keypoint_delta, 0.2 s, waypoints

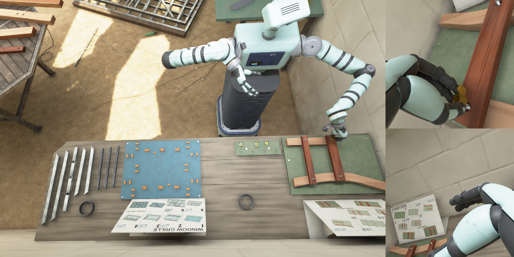R 239 800 506, 91 35 -22, -24 1 -97, 81, tips 13 -10 103, 18 89 104, 3 90 105. L 738 1175 379, 0 100 -1, -81 0 58, 9, tips 12 -28 104, 20 -50 105, 6 -47 105. Base. Camera 2136, -5 93 36, 100 5 0

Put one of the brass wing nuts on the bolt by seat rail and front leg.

R500500500t500500500 L508501500508501494495501508t500493498i499503499m500503499 B500500500
